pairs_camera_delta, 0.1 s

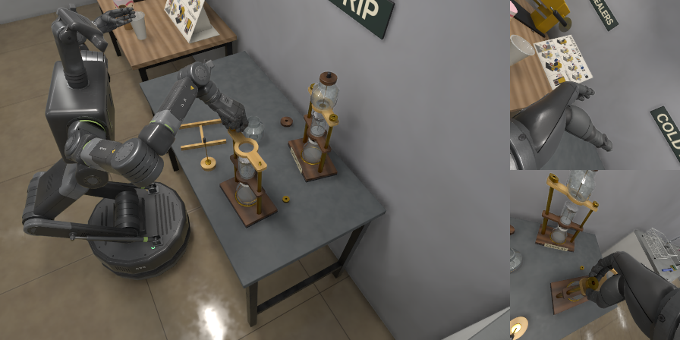R -71 -144 1127, 0 61 80, 98 15 -11, 21, tips 15 29 124, 24 65 125, 6 64 125, -10 41 57, -22 41 52. L -555 -665 1477, 99 -1 -13, -8 75 -66, 96, tips 15 12 123, 21 -106 124, 4 -106 125, -13 -107 122, -28 -104 102. Base. Camera 1138, 0 -61 -79

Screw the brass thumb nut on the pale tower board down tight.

R: position x=+1 y=+0 z=+0 rotation rx=+0.0 ry=+18.0 rz=+23.5 grip=-15 thumb thumb_x=+1 thumb_y=+10 thumb_z=-3 index index_x=-1 index_y=-6 index_z=-2 middle middle_x=+0 middle_y=-5 middle_z=-2 ring ring_x=+0 ring_y=+0 ring_z=-1 little little_x=+0 little_y=+0 little_z=+0 | L: position x=+0 y=+0 z=+0 rotation rx=+0.0 ry=+0.1 rz=+0.0 | base forward=+0 left=+0 turn_left=+0.0
